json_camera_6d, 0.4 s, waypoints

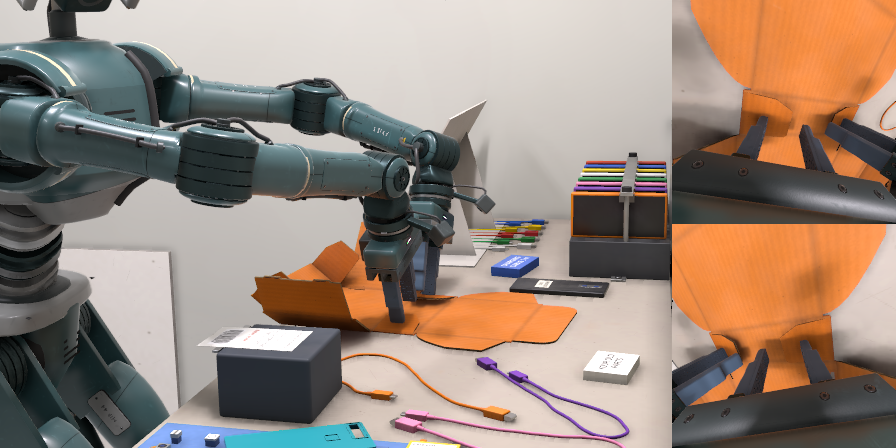R 96 115 1520, 17 87 47, -37 50 -79, 45. L 134 94 1615, -10 98 -15, -39 -17 -91, 45. Base. Camera 432, -3 -98 -19
{"right": {"position": [0.096, 0.115, 1.520], "rotation": [0.915, 0.039, -0.400, -0.365, 0.498, -0.787], "gripper": 0.045}, "left": {"position": [0.134, 0.094, 1.615], "rotation": [0.917, 0.033, -0.398, -0.387, -0.173, -0.906], "gripper": 0.045}, "base": [0.000, 0.000, 0.000]}

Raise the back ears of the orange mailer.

{"right": {"position": [0.089, 0.101, 1.498], "rotation": [0.918, 0.126, -0.377, -0.396, 0.361, -0.844], "gripper": 0.024}, "left": {"position": [0.139, 0.068, 1.636], "rotation": [0.914, -0.043, -0.404, -0.405, -0.024, -0.914], "gripper": 0.030}, "base": [0.000, 0.000, 0.000]}
